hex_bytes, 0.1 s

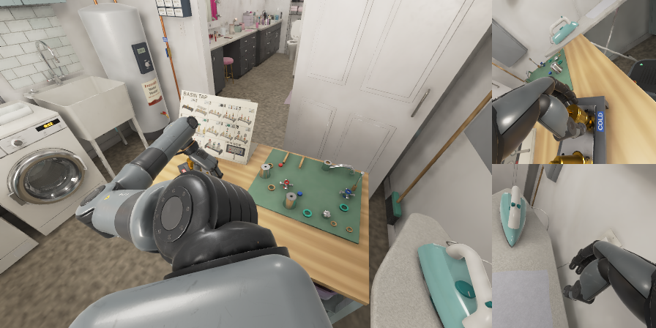R 519 441 -205, 0 100 0, 92 0 40, 34, tips 17 21 123, 26 72 125, 6 72 125, -15 72 121. L -152 581 538, -1 100 -1, -96 -1 29, 41, tips 17 -18 123, 26 -75 124, 6 -76 125, -13 -42 59. Base. Head 77 43. Camera 1550, 0 68 74, 100 0 0

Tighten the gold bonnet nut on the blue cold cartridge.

800800800800800800A3E8008008008008008008008008008008008008027F88088017FA56C8E58008008008008008008008008008017FC80D800800800800800
